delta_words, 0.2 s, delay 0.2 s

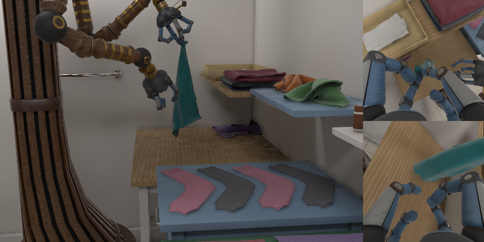R -71 285 1876, 34 72 61, 94 -19 -30, 29, tips 0 -22 175, 34 0 132, 0 27 179, -34 0 133. L 0 24 2046, 49 87 -12, 28 -29 -92, 1, tips 0 7 177, 34 0 132, 1 -14 180, -34 0 132. Camera 1282, 0 20 98, 100 1 0

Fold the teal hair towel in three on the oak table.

R right 0 close 2t500502498i500500500m500500500r500500500 L right 1 up 10 near 3 tipnear 1 ccw 1 tipright 1 close 1t500496498i500500500m499508496r500500501
